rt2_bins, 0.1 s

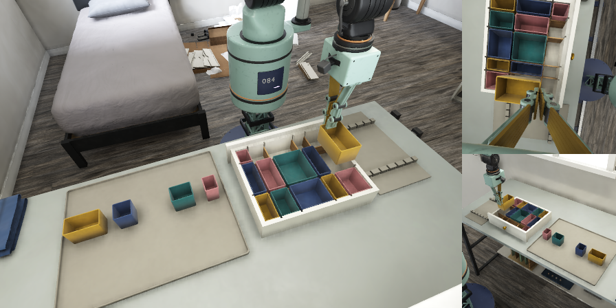R 564 -2 164, 3 0 -100, -100 3 -3, 2. Camera 1055 -462 713, -64 18 -75, 32 95 -5

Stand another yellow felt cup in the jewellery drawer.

0 128 128 124 128 128 128 255
